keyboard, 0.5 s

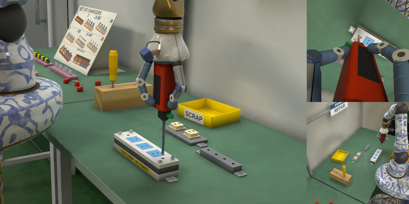R 33 280 958, 0 100 1, -52 -1 86, 38, tips 0 -24 143, 26 12 145, -25 12 145. Base. Camera 467, 1 28 96, 100 -3 0

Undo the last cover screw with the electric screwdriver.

> a4 f5 s2 x15
